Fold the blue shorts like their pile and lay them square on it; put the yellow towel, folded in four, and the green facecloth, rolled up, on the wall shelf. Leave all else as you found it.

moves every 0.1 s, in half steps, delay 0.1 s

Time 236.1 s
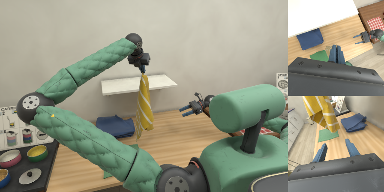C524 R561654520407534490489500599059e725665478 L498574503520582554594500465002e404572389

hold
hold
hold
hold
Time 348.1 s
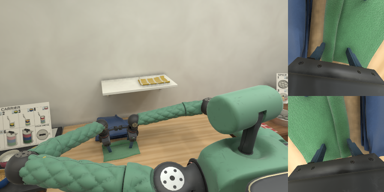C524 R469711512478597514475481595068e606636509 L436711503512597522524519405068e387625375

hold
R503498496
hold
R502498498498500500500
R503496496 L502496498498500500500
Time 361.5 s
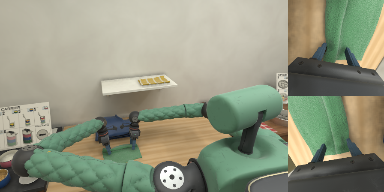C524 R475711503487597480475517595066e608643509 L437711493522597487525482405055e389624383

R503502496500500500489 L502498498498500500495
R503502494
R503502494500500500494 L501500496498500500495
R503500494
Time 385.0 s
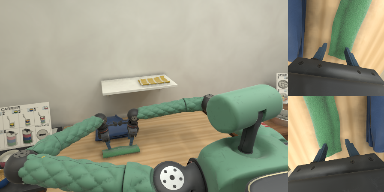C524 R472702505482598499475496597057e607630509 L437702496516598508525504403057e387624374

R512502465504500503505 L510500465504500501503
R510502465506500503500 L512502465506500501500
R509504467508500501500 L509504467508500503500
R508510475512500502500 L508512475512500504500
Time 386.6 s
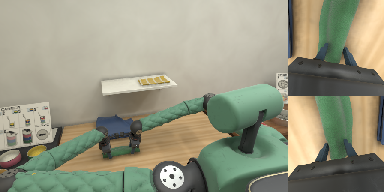C524 R474711495477596518475477594043e608629509 L439711487512596526525523406043e386630358

R500496502502500500494 L502496502502500500493
R500496502504500501500 L502496502504500503500
R502496500506500503494 L502496500506500503494
R502496500506500503500 L502494500506500501500
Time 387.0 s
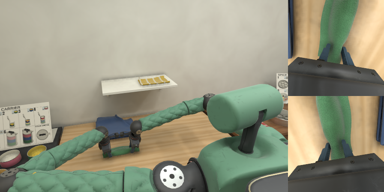C524 R474711496478596518475476594037e607629509 L439711487511596527524523406037e386630359

R502494500506500501494 L502494500506500501494
R502492500 L502492500
R502490500502500500494 L500490500502500500494
R502486500 L500486500500500500500
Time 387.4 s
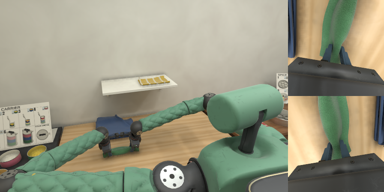C524 R474710496477595521476473593025e607628509 L439710488511595530524527407025e386630357

R502484500498500500497 L502484498498500500497
R502486498 L502486498
R502488498 L502488498
hold
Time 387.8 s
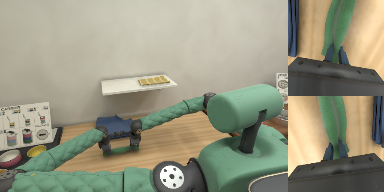C524 R474708496477595521476474593018e608627509 L439708488511595529524526407018e386630357

hold
hold
R502496498500500500497 L502496498498500500497
hold
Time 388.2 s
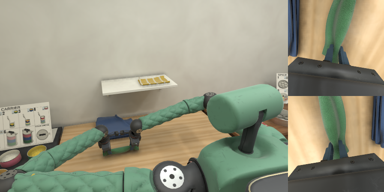C524 R474708496477595521476474593018e608627509 L439708488511595529524526406017e386630357

hold
R502496498500500500497 L502496498502500500497
hold
R502496498500500500497 L502496498500500502497
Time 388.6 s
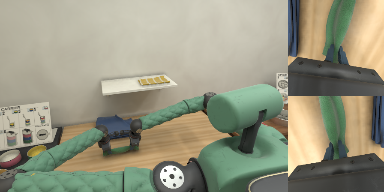C524 R474708497477595520476474593016e608626509 L439708488511595529524526407014e386630357

hold
L502496498500500500497
hold
hold
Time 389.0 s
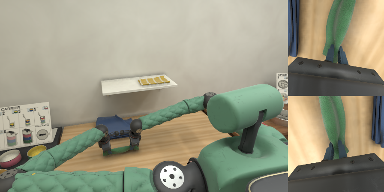C524 R474708497477595520475474593015e608626509 L439708488511595529524526406013e386630357

R502494498 L502494498
R502488498e490496498 L502488498e502490512
R502478498e490486498 L502478498e502480512
R502468498e490478498 L502468498e500468512
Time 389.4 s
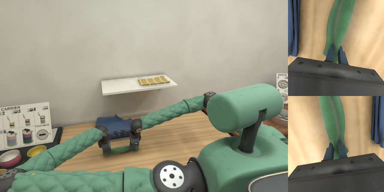C524 R474706497477595520476474593015e608624509 L439706488511595529524526406013e386628357

R502462498e492474499 L502460498e502462512
R502452498e492464499 L502452498e500454512
R502442498e492458499 L502442498e500450510
R502438498e492456499 L502438498e500450510
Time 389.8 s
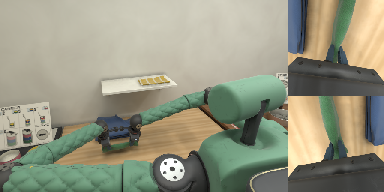C524 R474698497477595520476474593015e608618509 L439698488511595529524526406013e386622357

R502442498e492460499 L502442498e500450510
R502446498e492460499 L502444498e500450512
R502450498e490462498 L502450498e500450512
R502450498e490462498 L502450498e500452512
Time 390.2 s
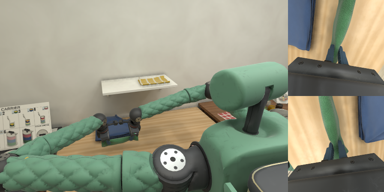C524 R474687497477595520476474593015e608607509 L439686488511595529524526406013e386612357

R502448498e490462498 L500448498e500452512
R503448496e490462498 L500446498e500452512
R503448496e490460498 L502448498e500450512
R502450498e490462498 L503450496e500450512
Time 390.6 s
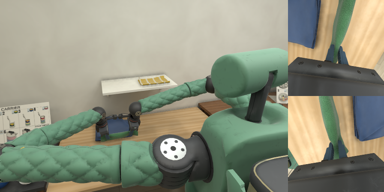C524 R474676497477595520476474593015e608597509 L439676488511595529524526406013e386602357

R502452498e490464498 L502450498e500452512
R502450498e490462498 L502450498e500450512
R502448498e490460498 L502448498e500450514
R502448498e490462498 L502448498e500450512
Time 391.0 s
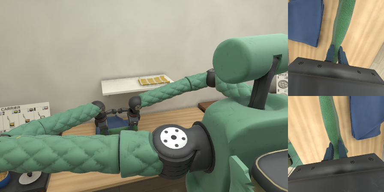C524 R474667497477595520476474593015e608587509 L439667488511595529524526406013e386592357

R503450496e490464498 L502450498e500452514
R502448498e490462498 L502448498e500450512
R502448498e490460498 L502446498e500450512
R502448498e490460498 L503448496e500450512
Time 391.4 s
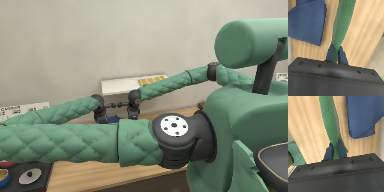C524 R474656497477595520476474593015e608575509 L439655488511595529524526406013e386579357

R503450496e490462498 L503450496e500450514
R502456498e490466498 L502456498e500452514
R504462499e488468498 L502460498e501452516
R504474499e490480498 L504472499e501466516
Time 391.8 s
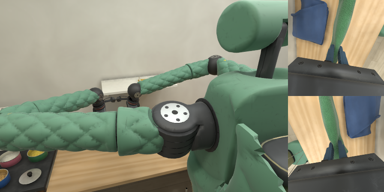C524 R474648497477595520476474593015e608567509 L439647488511595529524526406013e386572357

R502482498e490494498 L504484499e502480514
R502492498e488506498
R502494498e490508498 Le500498512
Re490508496 L502494498
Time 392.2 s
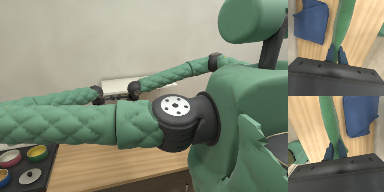C524 R474645497477595520475474593015e608564509 L439645488511595529524526406013e386566357

Re490512498 Le500510510
hold
hold
hold
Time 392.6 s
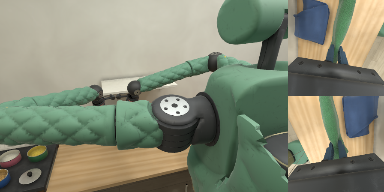C524 R474645497477595520476474593015e608563509 L439645488511595529524526406013e386567357

hold
hold
hold
hold
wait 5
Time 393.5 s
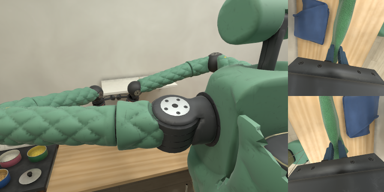C524 R474645497477595520476474593015e608563509 L439645488511595529524526406013e386567357

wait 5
B500502500
B501507500
B503515500
B505523500
B506529500
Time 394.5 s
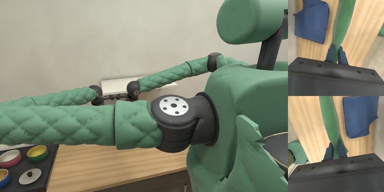C524 R470645497477595520476474593015e601564509 L435645488511595529524526406013e380567357

B507535500
B508538500
B508539500
B508540500
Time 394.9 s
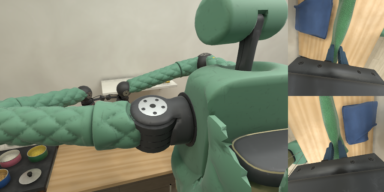C524 R456646497477595520475474593015e590564509 L421646489511595529524525406013e369567357

B507537500
B507533500
B506527500
B504521500
